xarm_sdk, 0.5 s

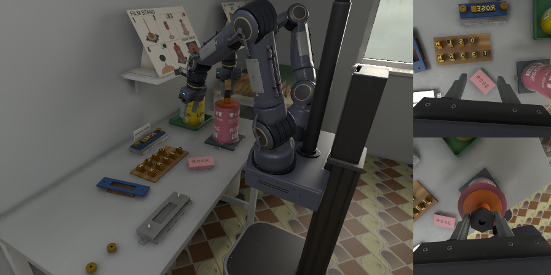R 394 -104 258, -1 0 -100, -48 -88 0, 47. L 434 158 244, 28 -4 -96, -11 -99 0, 60. Base. Camera -169 988 689, 46 -75 -48, -85 -53 2
right.set_servo_cartesian([394.3, -103.8, 257.8, 179.8, 0.3, -28.4])
right.set_gripper_position(360)
left.set_servo_cartesian([433.9, 158.1, 243.8, 179.7, -16.2, -6.2])
left.set_gripper_position(467)
base.move(0.0, 0.0, 0.0)

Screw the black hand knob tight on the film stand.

right.set_servo_cartesian([393.7, -104.3, 258.1, 179.4, -0.1, -91.4])
right.set_gripper_position(284)
left.set_servo_cartesian([434.0, 158.2, 243.6, 179.7, -16.2, -6.2])
base.move(0.1, -0.2, 0.0)
